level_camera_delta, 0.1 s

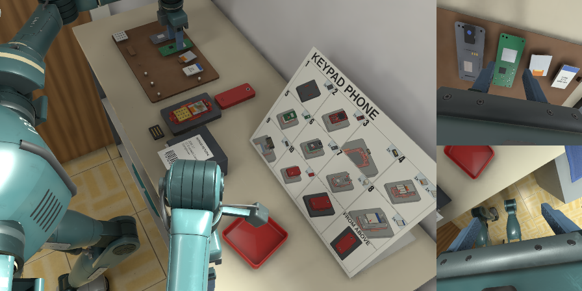R -27 621 248, 0 100 0, 21 0 -98, 110. L -131 794 1009, 0 100 0, 48 0 -88, 51. Base. Camera 841, 0 80 60, 100 0 0

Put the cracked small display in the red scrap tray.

R500500500 L506478478500500500495
